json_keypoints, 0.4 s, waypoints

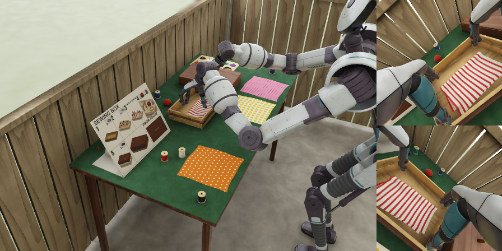R 832 -132 106, -17 -8 -98, 98 12 -18, 114, tips 22 -7 153, 30 127 154, 6 127 155. L 835 94 107, -16 7 -98, -98 13 17, 112, tips 22 7 153, 29 -122 156, 6 -128 154. Base. Camera 118 1625 1158, 36 -73 -58, -89 -45 1
{"right": {"points": [851.6, -122.6, 223.7, 766.3, -139.8, 117.4, 896.8, -123.9, 94.1], "thumb": [21.7, -7.1, 153.2], "index": [29.7, 126.6, 154.5], "middle": [5.8, 127.1, 154.5]}, "left": {"points": [854.6, 86.2, 224.6, 770.6, 103.2, 117.9, 899.1, 85.6, 95.2], "thumb": [21.5, 7.3, 153.0], "index": [29.3, -122.0, 155.8], "middle": [6.0, -127.6, 154.0]}, "base": [0.0, 0.0, 0.000]}

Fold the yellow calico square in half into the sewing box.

{"right": {"points": [809.3, -145.9, 228.1, 743.1, -157.3, 116.6, 842.8, -148.4, 102.3], "thumb": [21.8, 10.6, 153.2], "index": [29.6, 110.1, 154.9], "middle": [5.8, 109.7, 154.3]}, "left": {"points": [810.8, 64.6, 228.9, 744.5, 74.8, 116.9, 846.1, 64.8, 103.2], "thumb": [21.6, -10.5, 153.3], "index": [30.3, -112.0, 154.5], "middle": [6.0, -111.0, 154.2]}, "base": [0.0, -0.1, 0.000]}
